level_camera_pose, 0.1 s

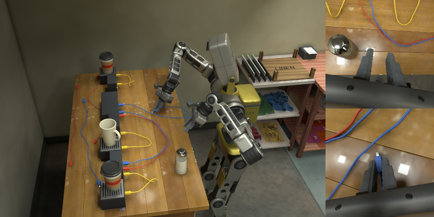R -33 1295 1655, -46 82 -34, -60 0 80, 10. L 115 1110 1279, -57 82 2, 3 0 100, 24. Base. Camera 2411, 0 61 79, 100 0 0
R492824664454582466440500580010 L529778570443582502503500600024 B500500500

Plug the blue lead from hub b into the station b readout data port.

R492822664455582465440501580000
